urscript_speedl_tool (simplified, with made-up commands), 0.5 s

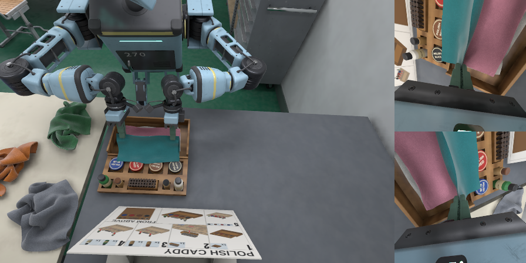R -268 678 419, -1 93 -38, -4 -38 -92, 2. L -67 677 415, -1 93 -38, 2 38 93, 2. Base. Camera 770, 4 84 54, 100 -4 0

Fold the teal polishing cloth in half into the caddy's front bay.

right: speedl(in_tool([-0.002, -0.074, 0.005, -0.21, 0.01, -0.01]), a=5)
right: rq_move(255)
left: speedl(in_tool([0.001, 0.072, 0.005, 0.21, -0.01, 0.00]), a=5)
left: rq_move(255)
set_base([0.000, 0.000, 0.000])
